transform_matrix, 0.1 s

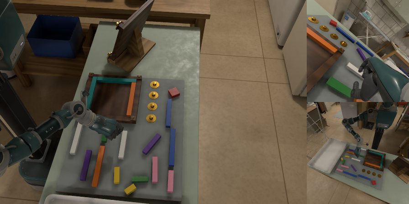R 491 -178 68, 6 0 -100, 100 4 6, 18, tips 17 24 106, 17 70 108, 6 44 74, -10 40 66, -21 39 60. Base. Camera 740 -774 1144, -6 59 -81, 99 10 -1
matrix: -0.037 0.998 0.058 0.491 0.999 0.037 0.001 -0.178 -0.001 0.058 -0.998 0.068; gripper: 0.018; thumb: 0.017 0.024 0.106; index: 0.017 0.070 0.108; middle: 0.006 0.044 0.074; ring: -0.010 0.040 0.066; little: -0.021 0.039 0.060
base: 0.000 0.000 0.000

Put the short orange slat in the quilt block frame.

matrix: -0.037 0.999 0.005 0.477 0.999 0.037 -0.003 -0.232 -0.003 0.005 -1.000 0.067; index: 0.017 0.069 0.108
